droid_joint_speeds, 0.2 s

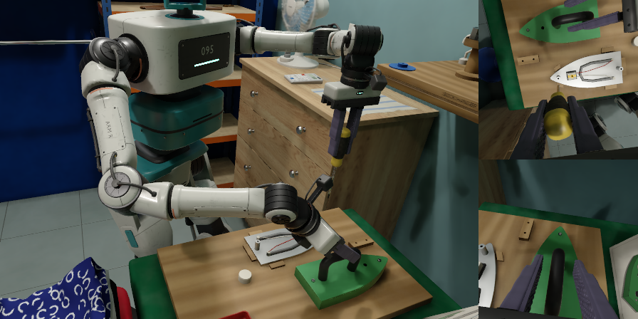R joints 47 28 -47 76 -105 54 -35, 629 -68 833, 39 64 -66, 86 -51 0, 46. L joints 95 15 -80 72 -89 103 26, 525 64 1002, 0 0 -100, -53 -85 0, 29. Torso joints 341. Base. Camera 762 -738 1395, -48 73 -49, 81 58 7

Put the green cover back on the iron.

[0.00, -0.22, -0.07, -0.34, -0.02, -0.15, -0.18, 0.64, 0.00, 0.00, 0.00, 0.00, 0.00, 0.00, 0.00, 1.00, 0.000, 0.000, 0.000, 0.00]
